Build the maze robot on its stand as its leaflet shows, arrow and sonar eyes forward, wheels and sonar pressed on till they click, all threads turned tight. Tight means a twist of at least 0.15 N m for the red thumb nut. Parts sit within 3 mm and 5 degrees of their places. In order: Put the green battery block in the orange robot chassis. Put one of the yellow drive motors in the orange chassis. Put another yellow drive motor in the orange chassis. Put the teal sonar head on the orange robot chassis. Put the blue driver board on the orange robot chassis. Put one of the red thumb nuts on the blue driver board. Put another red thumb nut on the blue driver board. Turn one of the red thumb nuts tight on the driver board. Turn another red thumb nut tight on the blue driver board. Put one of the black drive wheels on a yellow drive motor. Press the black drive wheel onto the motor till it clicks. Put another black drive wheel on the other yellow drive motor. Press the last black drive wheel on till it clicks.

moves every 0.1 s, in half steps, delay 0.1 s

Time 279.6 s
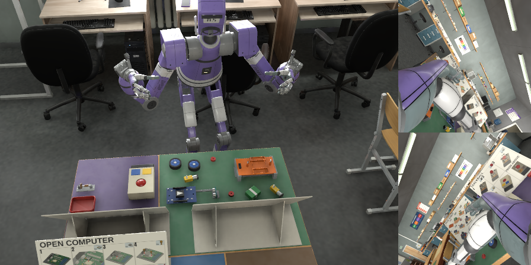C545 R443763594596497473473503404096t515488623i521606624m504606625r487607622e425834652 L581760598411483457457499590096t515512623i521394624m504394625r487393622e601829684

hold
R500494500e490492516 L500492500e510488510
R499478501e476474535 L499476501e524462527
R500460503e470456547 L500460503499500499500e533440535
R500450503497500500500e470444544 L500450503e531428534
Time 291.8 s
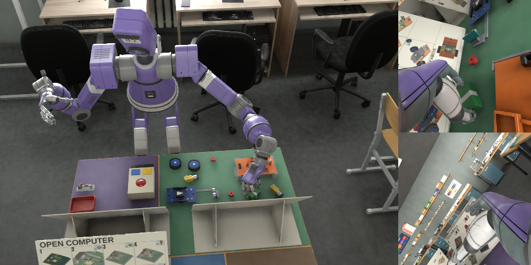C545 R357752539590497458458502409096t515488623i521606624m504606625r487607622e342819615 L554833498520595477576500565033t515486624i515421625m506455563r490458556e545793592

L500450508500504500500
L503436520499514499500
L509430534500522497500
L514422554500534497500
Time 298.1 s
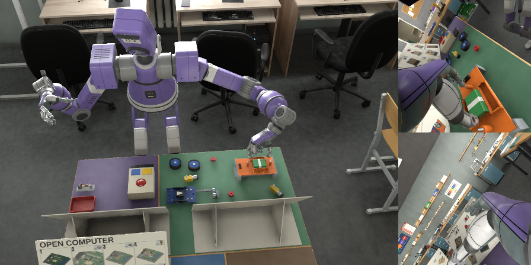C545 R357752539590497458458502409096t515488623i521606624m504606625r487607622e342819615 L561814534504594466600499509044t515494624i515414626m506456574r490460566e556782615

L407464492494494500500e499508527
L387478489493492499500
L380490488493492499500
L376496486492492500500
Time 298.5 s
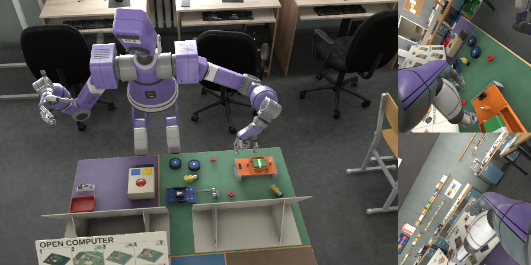C545 R357752539590497458458502409096t515488623i521606624m504606625r487607622e342819615 L541807533507593463599498514041t515492624i515415626m506456574r490460566e555784619

L376500486492494500500
L377502485493494501500
L376502483493492501500
L377510485490492501500
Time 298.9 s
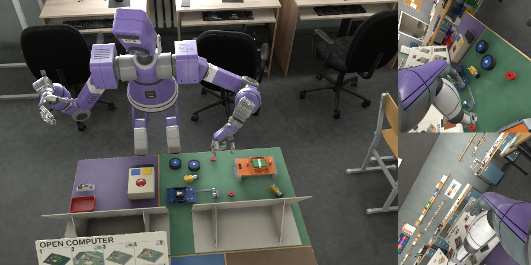C545 R357752539590497457458502409096t515488623i521606624m504606625r487607622e342819615 L516807530510591459598498519041t515492624i515415626m506456574r490460566e554787616

L384524486490494501500
L394546487490494501500e462560468
L409562489492494500500
L429564492493494501500
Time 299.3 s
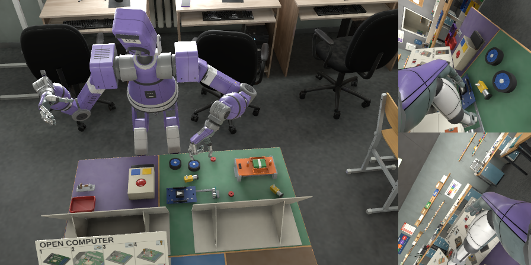C545 R357752539590497457458502409096t515488623i521606624m504606625r487607622e342819615 L494814527512588454597499524041t515492624i515415626m506456574r490460566e547798609

L449556494494496500500
L472536497
hold
hold
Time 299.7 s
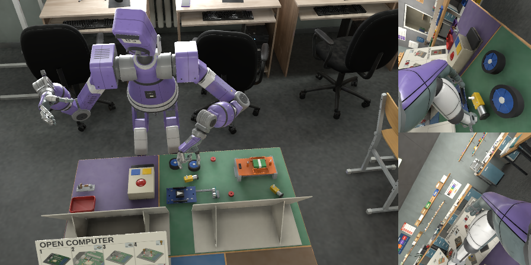C545 R357752539590497457458502409096t515488623i521606624m504606625r487607622e342819615 L485823526514587452596500527041t515492624i515415626m506456574r490460566e542804609

L500500500
L500502500t500503500i500497500
L501510496t500507500i500492500
L503522492500498500500i500493500
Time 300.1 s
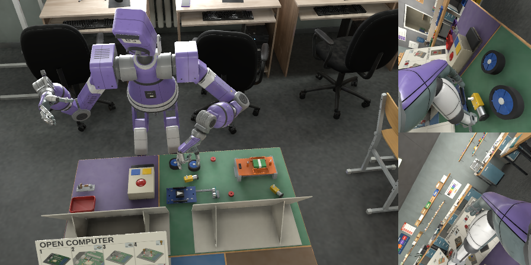C545 R357752539590497458458502409096t515488623i521606624m504606625r487607622e342819615 L485824526514587452596500527045t515494624i515412626m506456574r490460566e542804609

L504534487
L506540486500498500500
L506538486
L504536487
